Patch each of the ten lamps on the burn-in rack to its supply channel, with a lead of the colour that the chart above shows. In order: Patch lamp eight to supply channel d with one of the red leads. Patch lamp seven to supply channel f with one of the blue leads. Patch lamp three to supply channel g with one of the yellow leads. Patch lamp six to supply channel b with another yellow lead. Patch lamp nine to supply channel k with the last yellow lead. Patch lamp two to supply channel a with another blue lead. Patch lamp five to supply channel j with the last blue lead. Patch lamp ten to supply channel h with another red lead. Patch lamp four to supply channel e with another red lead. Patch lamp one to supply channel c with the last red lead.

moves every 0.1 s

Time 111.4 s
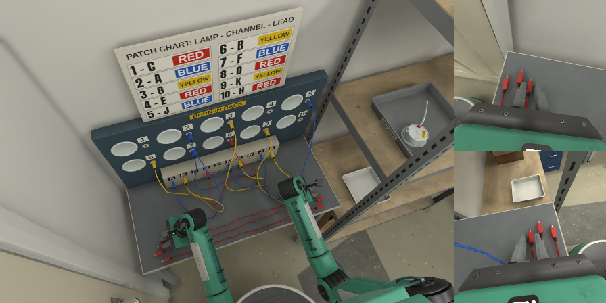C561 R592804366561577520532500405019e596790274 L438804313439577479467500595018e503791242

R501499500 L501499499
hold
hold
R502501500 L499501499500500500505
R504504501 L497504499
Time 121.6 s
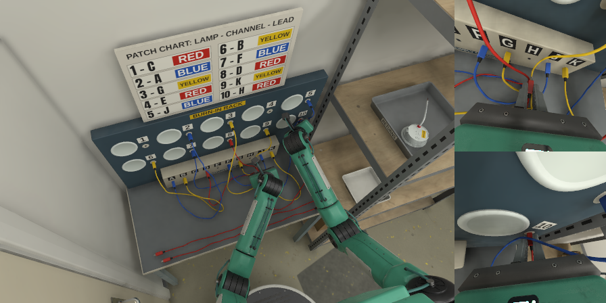C561 R580770434531554578567429522011e606774314 L534801389489577563594487532011e506778270

L495500483
L491501486
L488501490
L489502494
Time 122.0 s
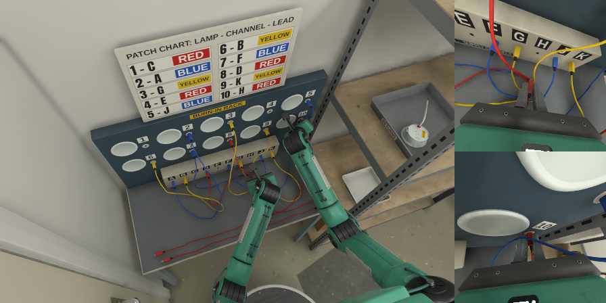C561 R580770434531554578567429522011e606774314 L531801383489577563594487532011e503781265

L492500497
L495500498
hold
hold
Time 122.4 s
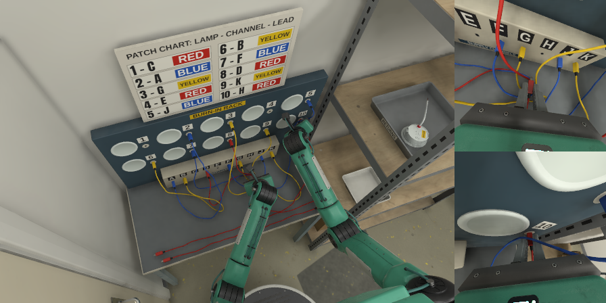C561 R580770434531554578567429522011e606774314 L529802382489577563594487532011e502782264

hold
L499494498
L499488497
L497484498
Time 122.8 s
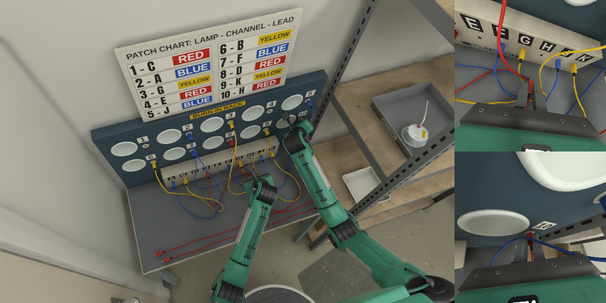C561 R580770434531554578567429522011e606774314 L529800382489577563594487532011e502782264

L494484500
L492487506e493494510
L492492512
L494497516
